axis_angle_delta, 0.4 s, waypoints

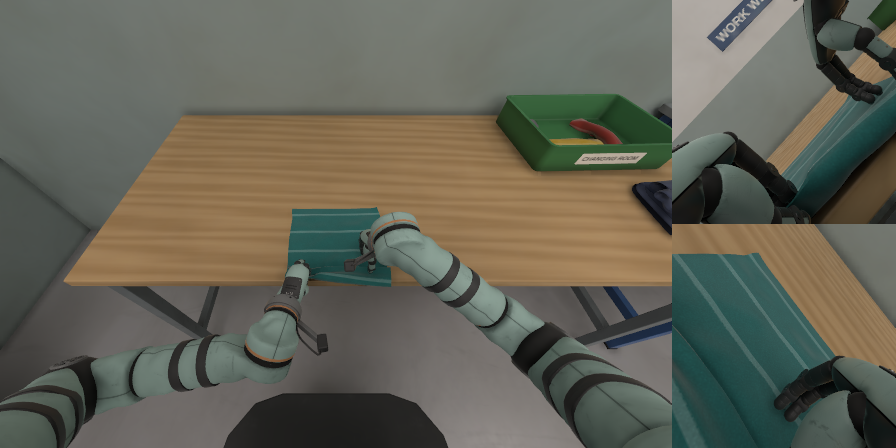R 455 -74 21, -12 -2 -99, 98 15 -12, 40, tips 13 13 105, 18 66 105, 3 66 105. L 415 67 23, 54 -7 -84, -83 11 -54, 1, tips 12 -30 105, 17 -43 106, 4 -43 106. Base. Head 0 43. Camera 151 0 541, 62 0 -78, 0 -100 0

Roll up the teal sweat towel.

right position: 0.3 0.0 0.5; gripper: 4.8; thumb: 0.0 -0.3 0.0; index: 0.0 0.2 0.0; middle: 0.0 0.4 0.0
left position: 0.0 0.0 0.0; rotation: -0.11 0.08 -0.99 0.5; gripper: 0.0; thumb: 0.2 -1.9 -0.7; index: -0.1 1.2 -0.5; middle: 0.0 0.7 -0.3
base: 0.0 0.0 0.0
